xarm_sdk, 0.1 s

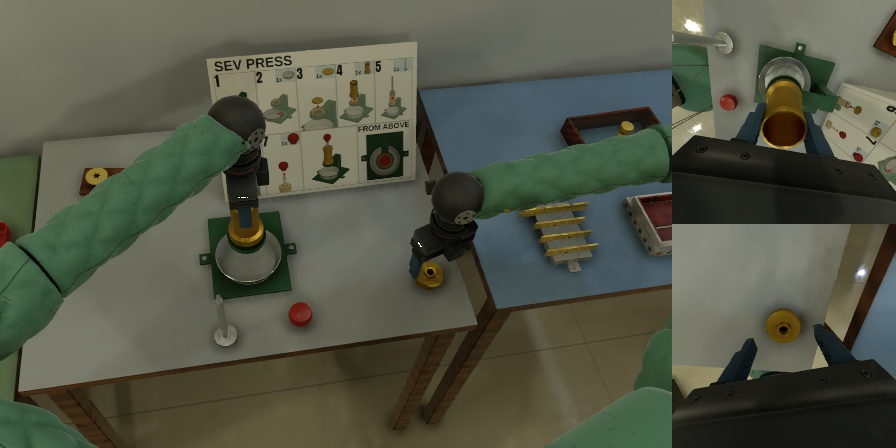R 543 -260 60, 0 0 -100, -4 -100 0, 80. L 745 39 188, 0 0 -100, 93 -36 0, 49. Camera 139 275 1085, 46 -33 -82, -51 -86 6
right.set_servo_cartesian([543.4, -259.9, 59.6, -180.0, 0.1, -2.2])
right.set_gripper_position(619)
left.set_servo_cartesian([744.6, 38.7, 188.4, -179.9, 0.1, 68.8])
left.set_gripper_position(378)

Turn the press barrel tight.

right.set_servo_cartesian([543.6, -259.7, 59.5, -180.0, 0.1, -2.2])
left.set_servo_cartesian([744.6, 39.3, 187.5, -179.8, 0.0, 60.0])
left.set_gripper_position(301)
